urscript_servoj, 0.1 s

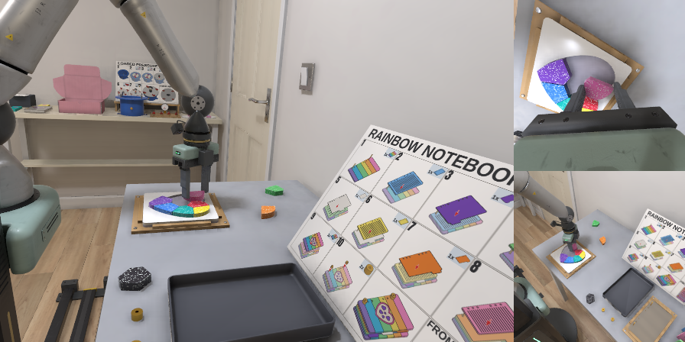R joints 63 26 -21 123 16 34 49, 103 -412 45, 0 0 -100, 57 -82 0, 52. Torso joints 472. Base. Camera -684 -317 349, 91 -29 -29, -28 -96 8
servoj([1.1005, 0.4523, -0.3709, 2.1496, 0.2868, 0.5859, 0.8573])
rq_move(134)
set_torso([0.472])
set_base([0.000, 0.000, 0.0000])

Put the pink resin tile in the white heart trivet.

servoj([1.1062, 0.4636, -0.3647, 2.1507, 0.2951, 0.5741, 0.8492])
rq_move(147)
